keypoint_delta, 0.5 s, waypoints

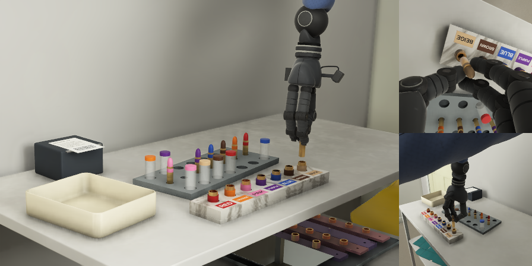R 242 362 1498, -6 99 -16, -46 -17 -87, 0, tips 0 -11 175, 15 15 178, -15 0 173. Camera 472, 1 24 97, 100 -2 0

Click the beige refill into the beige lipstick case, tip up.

R503510500502501501502501501t500519491i500475489m500492495
